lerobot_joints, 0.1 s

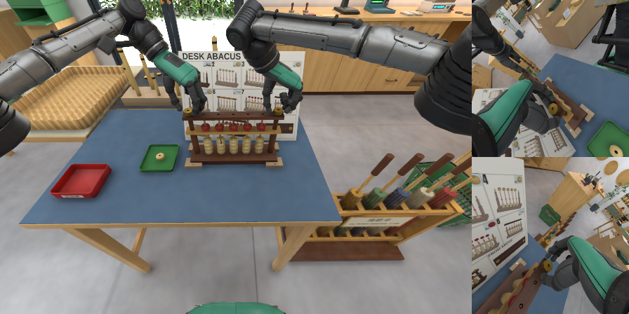R joints 111 14 -99 67 74 -111 125, 601 -115 193, -1 0 -100, 22 -98 -1, 34, tips 15 22 124, 24 71 126, 6 71 125, -10 40 66, -22 39 59. L joints 100 27 -81 50 122 -94 -82, 596 135 195, 0 0 -100, 32 95 0, 34, tips 15 -22 124, 24 -71 126, 7 -71 126, -10 -40 66, -22 -40 59. Torso joints 208. Base. Camera 159 0 475, 68 0 -74, 0 -100 0
{"right_j1.pos": 110.8, "right_j2.pos": 13.5, "right_j3.pos": -99.3, "right_j4.pos": 67.4, "right_j5.pos": 73.7, "right_j6.pos": -111.4, "right_j7.pos": 125.0, "right_grip.pos": 35, "right_thumb_x.pos": 15.1, "right_thumb_y.pos": 22.1, "right_thumb_z.pos": 124.2, "right_index_x.pos": 24.0, "right_index_y.pos": 70.8, "right_index_z.pos": 125.5, "right_middle_x.pos": 6.3, "right_middle_y.pos": 71.1, "right_middle_z.pos": 124.9, "right_ring_x.pos": -9.9, "right_ring_y.pos": 39.8, "right_ring_z.pos": 66.3, "right_little_x.pos": -21.6, "right_little_y.pos": 38.9, "right_little_z.pos": 59.5, "left_j1.pos": 100.4, "left_j2.pos": 26.8, "left_j3.pos": -81.3, "left_j4.pos": 49.6, "left_j5.pos": 121.8, "left_j6.pos": -93.6, "left_j7.pos": -82.4, "left_grip.pos": 35, "left_thumb_x.pos": 15.3, "left_thumb_y.pos": -22.3, "left_thumb_z.pos": 124.4, "left_index_x.pos": 23.9, "left_index_y.pos": -70.8, "left_index_z.pos": 125.6, "left_middle_x.pos": 6.6, "left_middle_y.pos": -71.2, "left_middle_z.pos": 125.8, "left_ring_x.pos": -9.9, "left_ring_y.pos": -40.0, "left_ring_z.pos": 65.7, "left_little_x.pos": -21.7, "left_little_y.pos": -39.5, "left_little_z.pos": 59.0, "t1.pos": 207.9, "forward.pos": 0.0, "left.pos": 0.0, "turn_left.pos": 0.0}

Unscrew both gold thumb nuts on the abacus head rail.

{"right_j1.pos": 110.7, "right_j2.pos": 13.5, "right_j3.pos": -99.3, "right_j4.pos": 67.4, "right_j5.pos": 73.7, "right_j6.pos": -111.3, "right_j7.pos": 125.0, "right_grip.pos": 25, "right_thumb_x.pos": 15.1, "right_thumb_y.pos": 26.7, "right_thumb_z.pos": 124.2, "right_index_x.pos": 24.0, "right_index_y.pos": 64.8, "right_index_z.pos": 124.8, "right_middle_x.pos": 6.3, "right_middle_y.pos": 67.5, "right_middle_z.pos": 124.9, "right_ring_x.pos": -10.0, "right_ring_y.pos": 39.7, "right_ring_z.pos": 66.3, "right_little_x.pos": -21.4, "right_little_y.pos": 38.8, "right_little_z.pos": 59.4, "left_j1.pos": 100.2, "left_j2.pos": 27.1, "left_j3.pos": -81.3, "left_j4.pos": 50.0, "left_j5.pos": 121.7, "left_j6.pos": -93.1, "left_j7.pos": -82.1, "left_grip.pos": 24, "left_thumb_x.pos": 15.3, "left_thumb_y.pos": -26.9, "left_thumb_z.pos": 124.4, "left_index_x.pos": 23.9, "left_index_y.pos": -65.4, "left_index_z.pos": 125.6, "left_middle_x.pos": 6.6, "left_middle_y.pos": -65.9, "left_middle_z.pos": 125.8, "left_ring_x.pos": -10.0, "left_ring_y.pos": -39.9, "left_ring_z.pos": 65.7, "left_little_x.pos": -21.7, "left_little_y.pos": -39.6, "left_little_z.pos": 59.3, "t1.pos": 207.9, "forward.pos": 0.1, "left.pos": -0.1, "turn_left.pos": 0.0}
